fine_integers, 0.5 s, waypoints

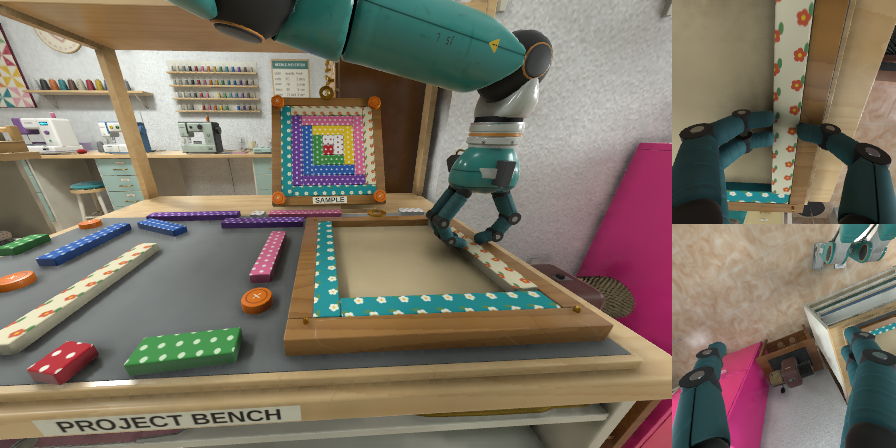R 294 -418 335, 0 0 -100, 0 100 0, 126, tips 0 -75 146, 12 74 147, -12 74 147. L 553 -72 32, 0 1 -100, 36 -93 -1, 21, tips 0 21 129, 12 -17 131, -12 -17 131. Base. Head 18 22. Camera 188 28 195, 88 28 -37, 30 -95 0
29408,-41844,33456,19,-31404,54,12610,0,-7490,14558,1152,7366,14673,-1151,7365,14673,55347,-7175,3160,-30815,-5701,-69,2109,0,2139,12884,1151,-1673,13127,-1151,-1688,13086,0,0,0,3085,3839

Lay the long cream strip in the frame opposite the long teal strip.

29465,-41840,33433,19,-31404,50,12610,0,-7487,14560,1152,7360,14675,-1151,7360,14675,55380,-7248,3281,-30820,-5711,-79,2756,0,2552,12865,1151,-2098,13138,-1151,-2114,13097,28,-40,-2,3079,3838
